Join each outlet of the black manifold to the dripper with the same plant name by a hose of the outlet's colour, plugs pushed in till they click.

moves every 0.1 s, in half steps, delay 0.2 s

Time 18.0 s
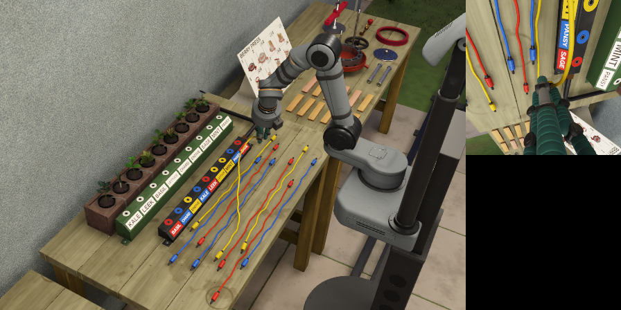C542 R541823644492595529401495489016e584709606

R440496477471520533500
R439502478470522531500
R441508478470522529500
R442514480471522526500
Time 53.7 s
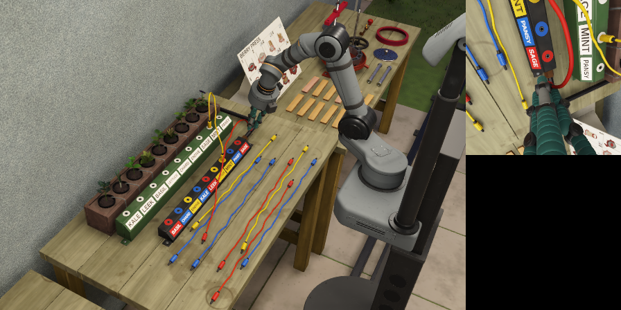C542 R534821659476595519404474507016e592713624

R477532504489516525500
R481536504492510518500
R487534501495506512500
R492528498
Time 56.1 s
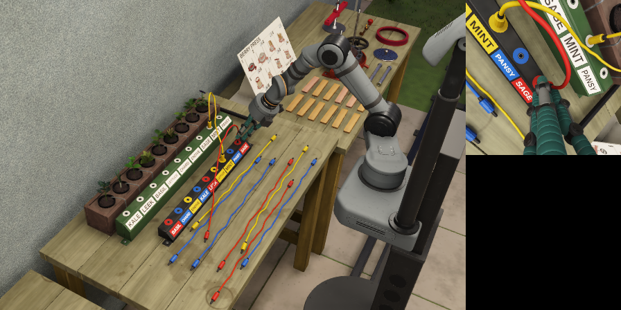C542 R527836662456588515416453527016e594727633

R503538498496500493500
R504544495495500491500
R504542495
R504542495
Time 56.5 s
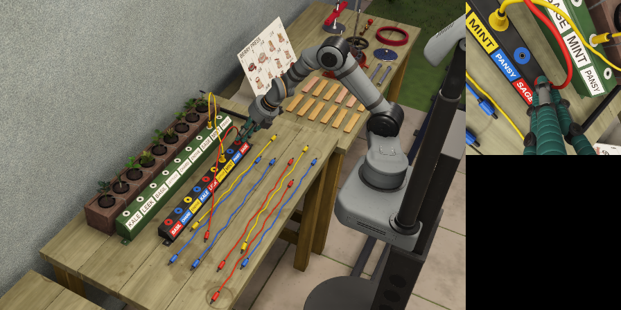C542 R526838662455588515416453527016e593729634

hold
hold
hold
hold
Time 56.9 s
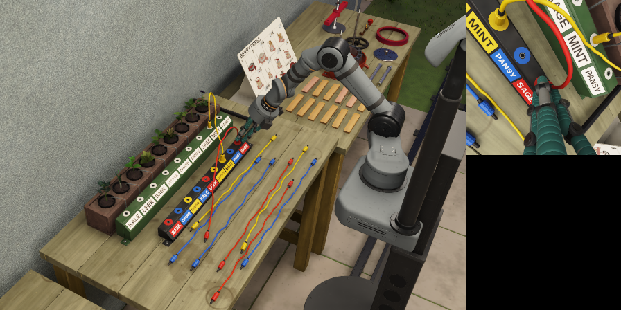C542 R527838662455588515416452527016e593729634

hold
hold
hold
hold
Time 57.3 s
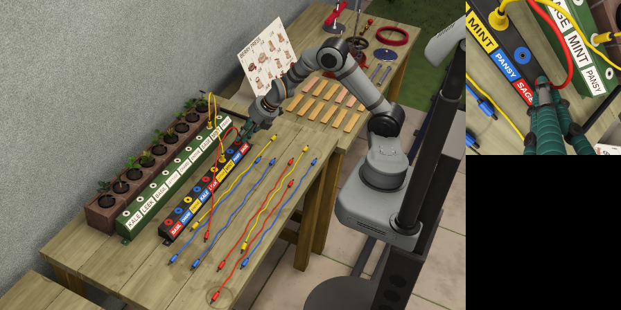C542 R526839662455588515416453527016e593729634

hold
hold
hold
hold
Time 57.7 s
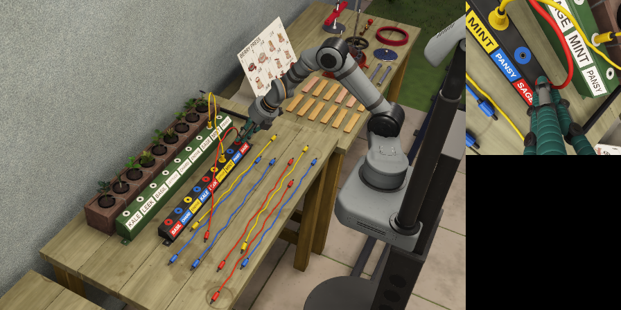C542 R526839662455588515416453527016e593729634

hold
hold
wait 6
R509528495496500493500
R510524494
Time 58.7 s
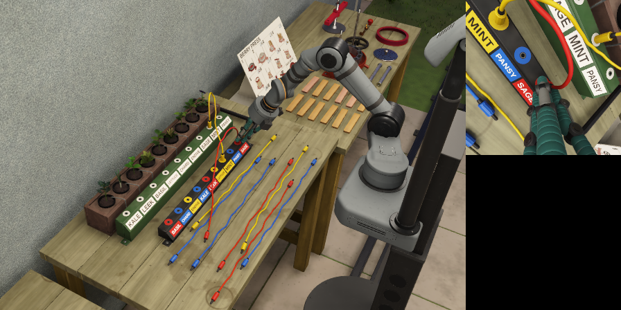C542 R526839662455588515416453527016e593729634

R511524498
R506526503
R503528501
R498530497
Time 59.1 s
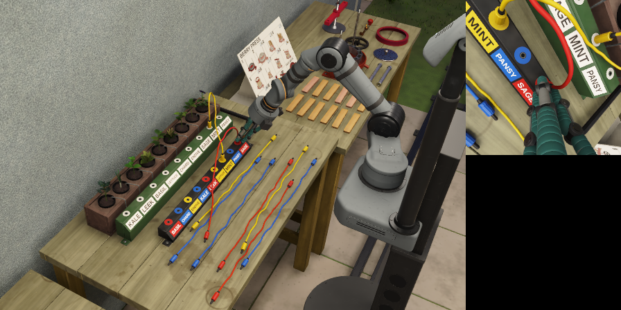C542 R527839662455588515416453527016e593730634

R499530491498500492500
R503530489
R507532492
R509532495
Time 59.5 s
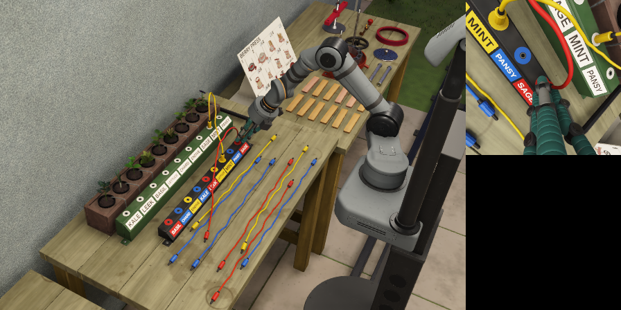C542 R526839662456588516416453527016e592729634

hold
R505532497
hold
R504534495495500491500
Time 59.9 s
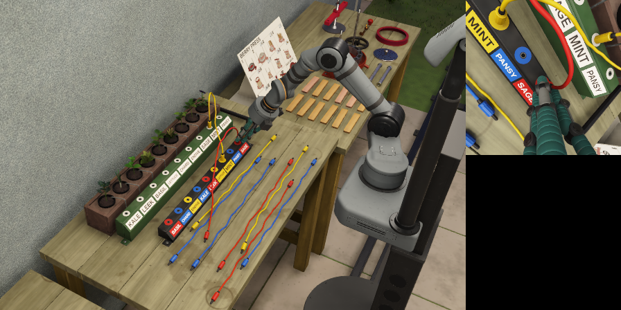C542 R527839662455588516416453526016e593729634

hold
hold
hold
hold
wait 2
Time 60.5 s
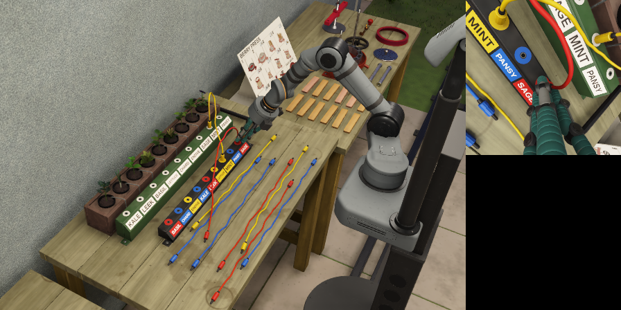C542 R527839662456588516416453527016e593729634

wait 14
R510534494
R513536495
R511540498
R508542502494500490500
R503544501
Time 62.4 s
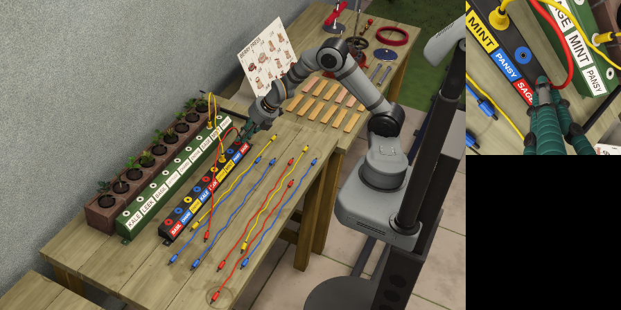C542 R527839662455588516416452526017e594730634

R498546497
R499546491
R502546487
R507548489494500490500
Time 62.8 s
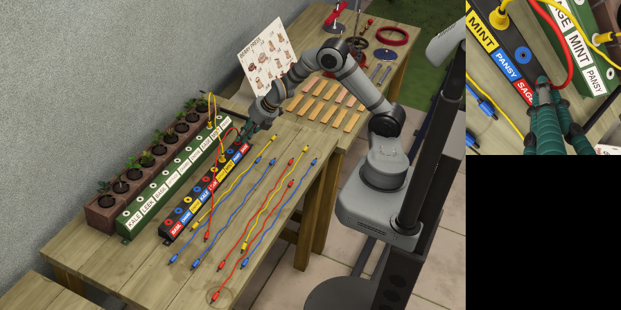C542 R527839662455588515416453527016e593730634

R509550492493500488500
R509550495
R506550494
hold
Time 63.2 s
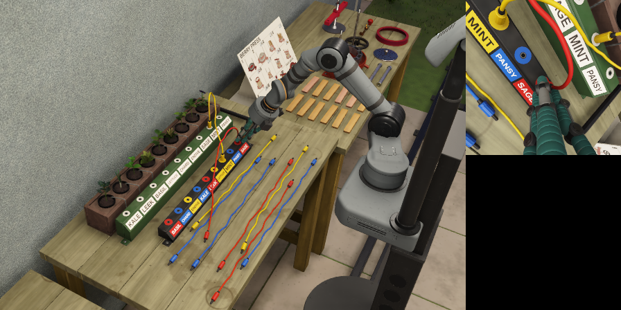C542 R527839662455588516416452527016e593730634

hold
hold
hold
hold
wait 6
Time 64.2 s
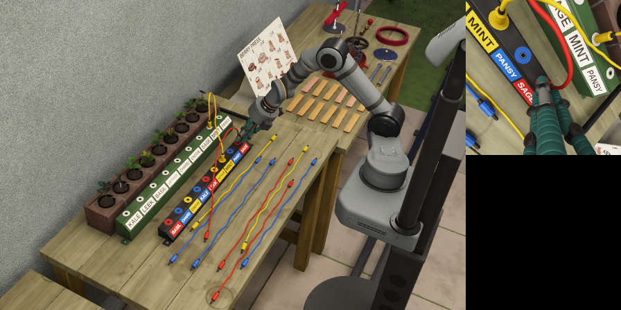C542 R527839662455588516416453527016e593729634

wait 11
R510544494494500490500
R512540493495500491500
R511542498
R508544502494498490500
R503546501
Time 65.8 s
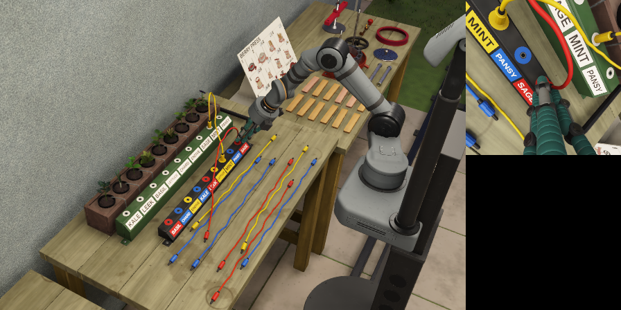C542 R527839662455588516416452527017e593730634

R498548497
R499548491
R502548487494500490500
R507550489493500488500
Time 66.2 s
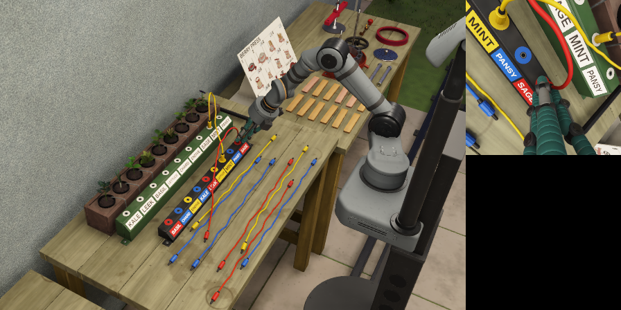C542 R527839662455588515416453527016e593730634

R509552492
hold
R508554493
R506554494
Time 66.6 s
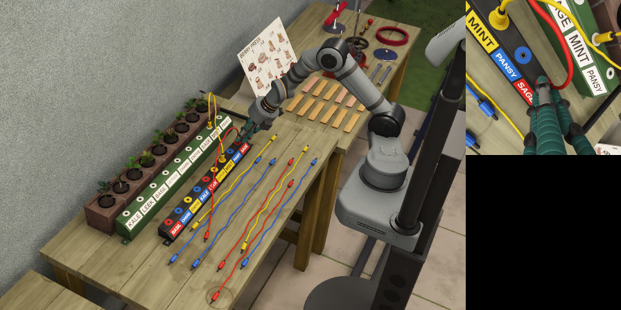C542 R527839662455588516416453527016e593730634

hold
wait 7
R502530496496500493500
R500510500499500498500
R500502500500500500500
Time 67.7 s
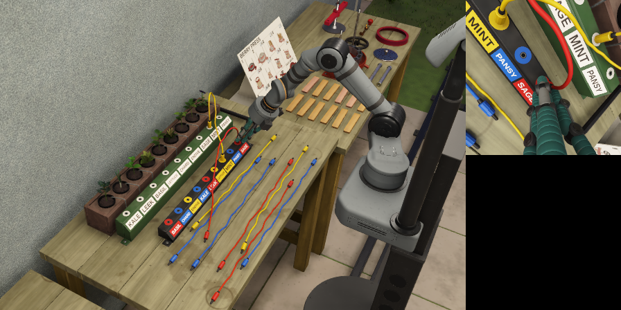C542 R527839662455588515416453527016e593729634

R500500500500500500511
hold
R500496500
R502492499
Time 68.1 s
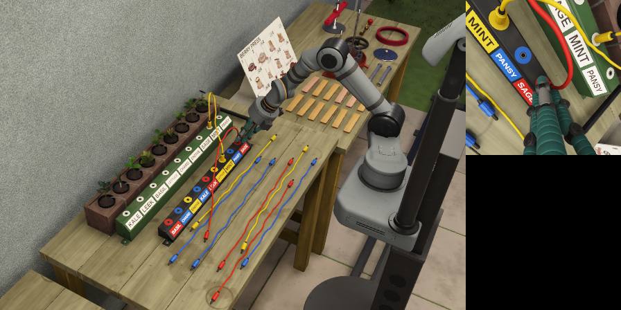C542 R527839662455588515416453527020e594729633

R506488499
R512478497
R516468495497502499500
R515466494
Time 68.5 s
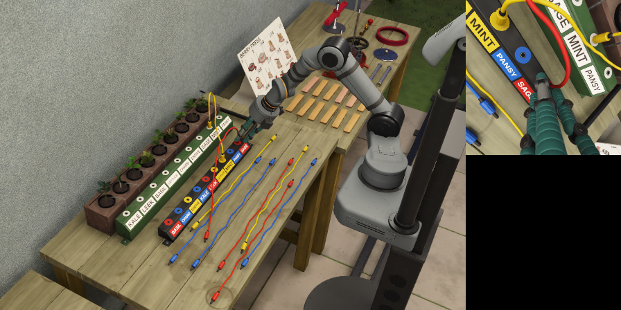C542 R528836661455588515416453527028e596726633

R515468494
R511476496
R508484498500502500500
hold
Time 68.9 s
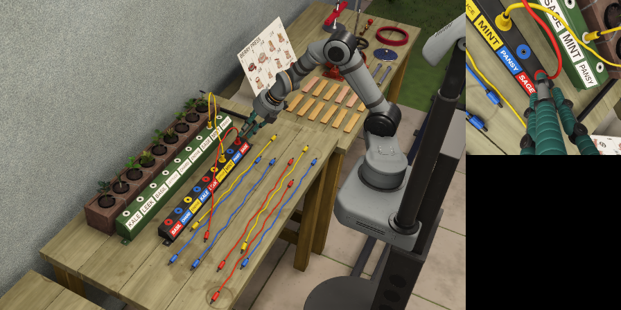C542 R531829660455588515416453528028e600720631

R500500500
hold
hold
R500500500
